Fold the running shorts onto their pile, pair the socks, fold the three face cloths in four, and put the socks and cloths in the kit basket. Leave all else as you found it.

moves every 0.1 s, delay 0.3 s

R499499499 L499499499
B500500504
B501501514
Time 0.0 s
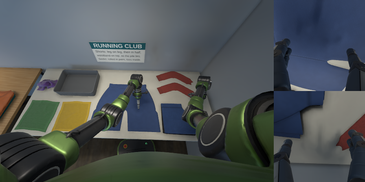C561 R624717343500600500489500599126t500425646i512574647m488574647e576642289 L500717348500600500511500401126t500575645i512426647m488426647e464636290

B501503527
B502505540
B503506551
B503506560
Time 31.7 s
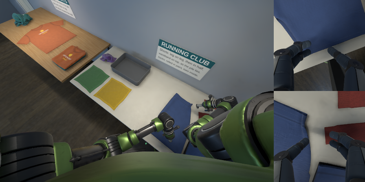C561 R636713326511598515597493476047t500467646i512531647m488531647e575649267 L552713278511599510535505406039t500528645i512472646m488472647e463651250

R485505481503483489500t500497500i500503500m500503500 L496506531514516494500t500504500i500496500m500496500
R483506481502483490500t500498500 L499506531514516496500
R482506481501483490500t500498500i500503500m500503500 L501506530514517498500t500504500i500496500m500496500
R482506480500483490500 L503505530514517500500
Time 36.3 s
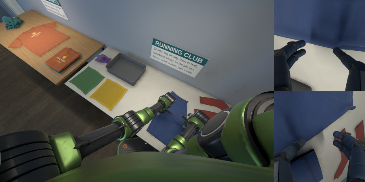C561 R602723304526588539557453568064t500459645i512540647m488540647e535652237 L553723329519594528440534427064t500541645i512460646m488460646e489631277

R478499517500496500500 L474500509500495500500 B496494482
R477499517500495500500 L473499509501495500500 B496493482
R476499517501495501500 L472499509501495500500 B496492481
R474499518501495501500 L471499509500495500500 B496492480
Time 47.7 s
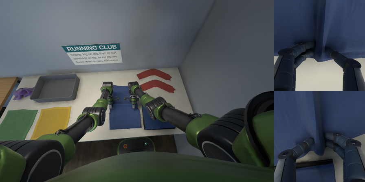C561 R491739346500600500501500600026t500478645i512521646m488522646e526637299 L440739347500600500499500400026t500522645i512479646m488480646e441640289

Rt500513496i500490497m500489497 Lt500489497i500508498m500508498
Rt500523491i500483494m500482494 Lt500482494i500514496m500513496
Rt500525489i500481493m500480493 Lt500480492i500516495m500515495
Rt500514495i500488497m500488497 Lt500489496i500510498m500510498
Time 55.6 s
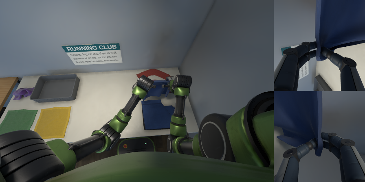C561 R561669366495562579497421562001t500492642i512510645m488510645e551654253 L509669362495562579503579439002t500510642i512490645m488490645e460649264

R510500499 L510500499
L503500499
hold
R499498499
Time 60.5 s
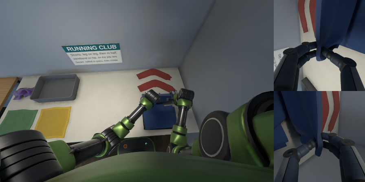C561 R572697349495571570496430571001t500492642i512509645m488510645e548653241 L520697345495571570505570429002t500510642i512490644m488490645e461650259

R502512471 L501512472
R502512471 L501512471
R501512472 L501512471
R501509477 L500512473
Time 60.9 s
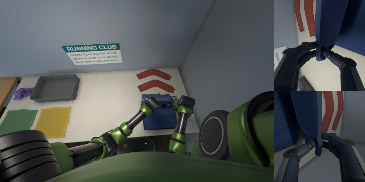C561 R572702339495571570496429571001t500492642i512509645m488510645e544652232 L520702336495571570505570429002t500510642i512490644m488490645e457652254

R500505486 L500508481
hold
hold
hold
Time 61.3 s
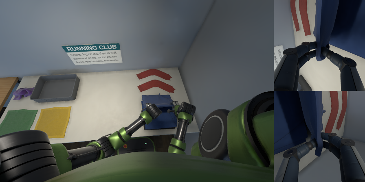C561 R573706330495571570496429571001t500492642i512509645m488510645e539650226 L521707326495571570505570429002t500510642i512490644m488490645e454653249

hold
R500499499
hold
L499499499
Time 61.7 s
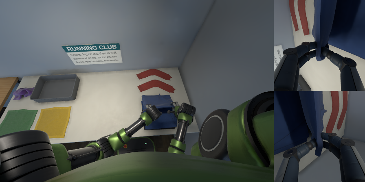C561 R573707330495571570496429571001t500492642i512509645m488510645e538649225 L521707325495571570505570429002t500510642i512490644m488490645e453653248

R499499500 L499499500 B499500500
R499499502 L498499502501500500500 B497500500
R499499503 L498499503 B496499500
R498499504 L498499504 B495499500
R498499506 L498499506 B493499500
R498499509 L497499509 B491499500
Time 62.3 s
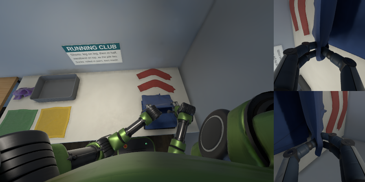C561 R573707330495571570496429571001t500492642i512509645m488510645e539649225 L521707325495571570505571429002t500510642i512490644m488490645e453653248

R497499510 L496499510 B490499499
R496499512 L496499511 B489499499
R496499513 L495499513 B488499500
R496499514 L495499514 B487499500
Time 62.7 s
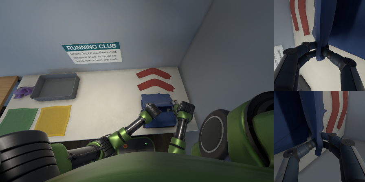C561 R572707333495571570496430571001t500492642i512509645m488510645e540650227 L520707329495571571505571430002t500510642i512490644m488490645e453653249

R496499515 L495499515 B486499500
R495499516 L495499516 B485498499
R495498517 L495499517 B485498499
R495499518 L495499517 B484499500
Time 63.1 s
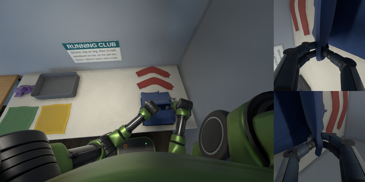C561 R571707338495571570496430571001t500492642i512509645m488510645e543651231 L519707334495571571505571429002t500510642i512490644m488490645e454652252

R495499519 L495499518 B484499500
R494498519 L494499518 B484498499
R495498518 L494499518 B484498499
R495499519 L495499518 B483498500
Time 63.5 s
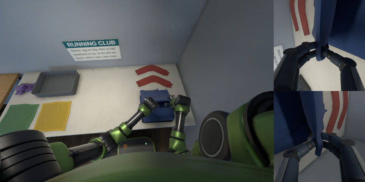C561 R569707344495571570496430571001t500492642i512509645m488510645e545652235 L518707339495571571505571430002t500510642i512490644m488490645e456652254

R496499518 L495498518 B484498500
R495499517501499500500 L494499517 B485498500
R495499517 L494499517 B485499499
R495499517 L494499517 B485499499
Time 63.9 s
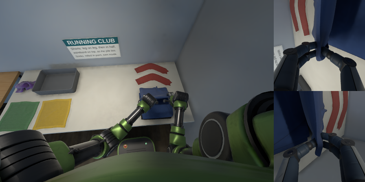C561 R568707352495571570496429571001t500492642i512509645m488510645e548653241 L516707347495571571505571429002t500510642i512490644m488490645e458651258

R495498516 L495499515 B486499500
R496498514 L495498514 B488499500
R496499513 L496499513 B489499500
R496499512 L496499512 B489499499
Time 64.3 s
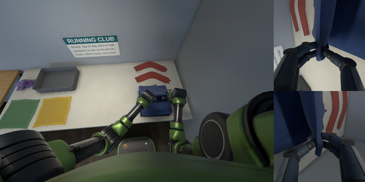C561 R566707359495570571495429570001t500492642i512509645m488510645e550654247 L514707354495571571504571430002t500510642i512490644m488490645e460650262

R497499511 L496499510 B490499500
R497498508 L496498508 B492499500
R497498506 L497499506 B494499500
R498499505 L497500505 B495499500
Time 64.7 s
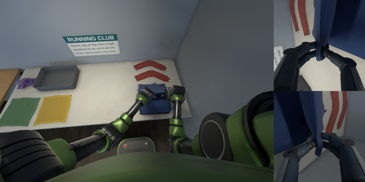C561 R565707364495570571495429570001t500492642i512509645m488510645e551654252 L513707359495571571504571429002t500510642i512490644m488490645e461648265

R499499504 L498500503
R499499502 L498499502 B498500500
hold
hold
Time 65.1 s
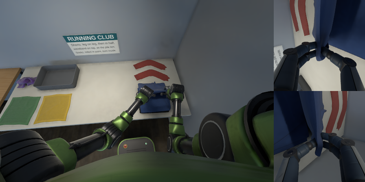C561 R564707366495570571495429570001t500492642i512509645m488510645e551654254 L513707361495571571504571430002t500510642i512490644m488490645e462648266

hold
hold
hold
R499502495 L499501495
R499504490 L499504491
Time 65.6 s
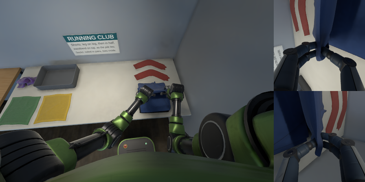C561 R564707367495570571495429570001t500492642i512509645m488510645e551654255 L513707362495571571505571430002t500510642i512490644m488490645e462648267

R500508483 L499507485
R500509479499500500500 L500509481499500500500
R500512476 L500511478
R501512476499500499500 L500512478
R501513476499500499500 L500513478499499499500
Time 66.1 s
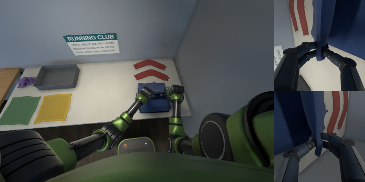C561 R564708364495570571495429570001t500492642i512509645m488510645e551654252 L512709360495571571505571430002t500510642i512490644m488490645e461648265

R501513477 L500513478
R501513477498500500500 L501513478
R502513477 L501513477499500500500
R501513477498500500500 L501513477498500500500
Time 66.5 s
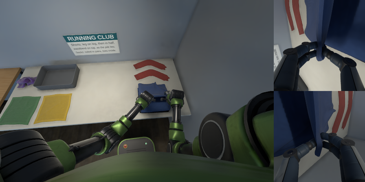C561 R565713356495571570495430571001t500492642i512509645m488510645e550654245 L513713353495571570505570429002t500510642i512490644m488490645e459650261

R501514477 L501514477
R501515477498500499500 L500515477498500500500
R501515478498500499500 L500515478498500500500
R501514481497500500500 L500514481497500499500
